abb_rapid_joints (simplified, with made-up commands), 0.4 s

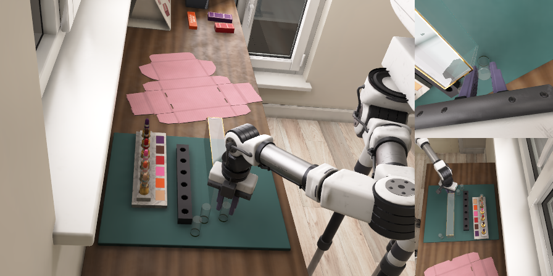R joints -76 100 101 133 91 76 58, 587 73 857, 1 1 -100, -91 41 0, 23. Torso joints 636. Base. Camera 803 848 1723, -14 -76 -63, -99 7 13
MoveAbsJ [-76.3,99.6,100.7,132.8,91.0,75.9,58.4], v10, fine, tool0;
g_MoveTo 23.5;
Set_torso [635.6];
Set_base [0.0,0.0,0.0];

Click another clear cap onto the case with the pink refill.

MoveAbsJ [-76.5,100.1,99.8,132.9,90.1,76.3,58.6], v10, fine, tool0;
g_MoveTo 0.0;
